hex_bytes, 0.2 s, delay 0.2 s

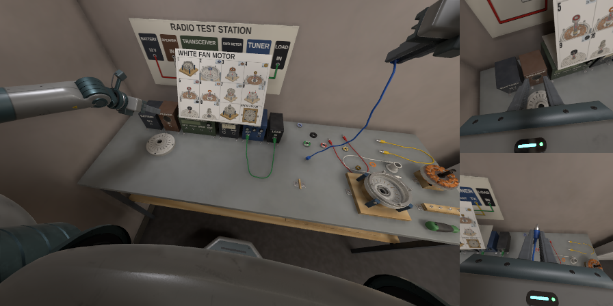R 432 173 433, 21 65 73, 96 0 -28, 15. L -359 463 585, 21 75 63, 95 0 -33, 37. Base. Camera 663, 0 81 59, 100 0 0

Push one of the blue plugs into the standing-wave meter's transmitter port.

800800800800800800FFF800800800800800800B5A800800800
